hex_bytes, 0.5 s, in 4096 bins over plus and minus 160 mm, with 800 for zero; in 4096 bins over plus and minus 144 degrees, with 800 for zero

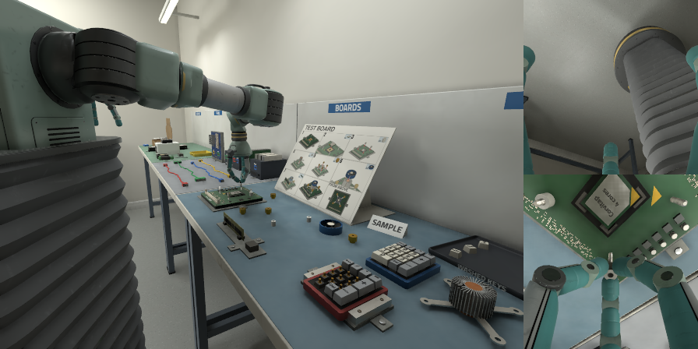R -84 238 970, 1 100 0, -69 1 72, 7, tips 0 -11 146, 10 5 146, -11 6 146. L -554 17 861, 0 100 0, 100 0 -1, 142, tips 0 82 147, 71 -41 147, -71 -41 147. Base. Camera 300, 0 22 97, 100 1 0

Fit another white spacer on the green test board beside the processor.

80580B8A0800800800FFF800800800800800800800800800800800800800800800000800800800800800800800800800800800800
